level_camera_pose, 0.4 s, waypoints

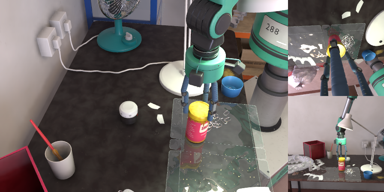R 169 620 610, 7 100 0, -54 3 84, 70. Camera 756, 0 68 73, 100 0 0
R542655403507600500446503584070

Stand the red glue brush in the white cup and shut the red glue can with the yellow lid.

R542656403507600501446503584096
